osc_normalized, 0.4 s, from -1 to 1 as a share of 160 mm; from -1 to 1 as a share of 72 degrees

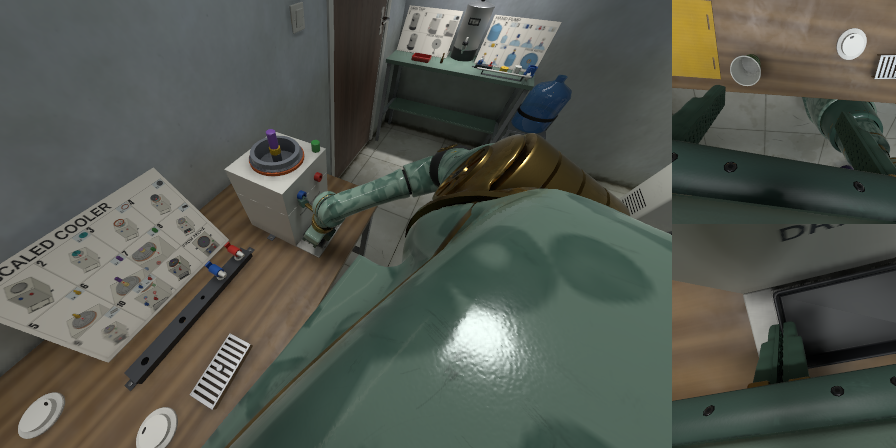R 395 -335 37, 33 5 -94, 15 -99 0, 2. L 301 415 347, 1 0 -100, 0 -100 0, 110. Base. Camera 89 -58 671, 36 -47 -80, -79 -61 0

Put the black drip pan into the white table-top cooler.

[0.002, 0.000, 0.010, 0.002, 0.002, 0.000, 0.65, 0.000, 0.000, 0.000, 0.000, 0.000, 0.000, -1.00, 0.000, 0.000, 0.000]
